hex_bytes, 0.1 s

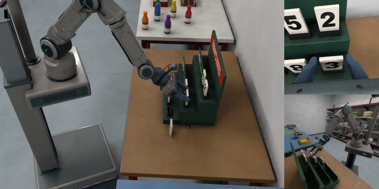R 198 862 938, 81 59 -4, -6 0 -100, 59. Base. Camera 1017, 0 68 73, 100 0 0

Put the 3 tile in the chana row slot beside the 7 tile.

7E4806843800800800759800800800
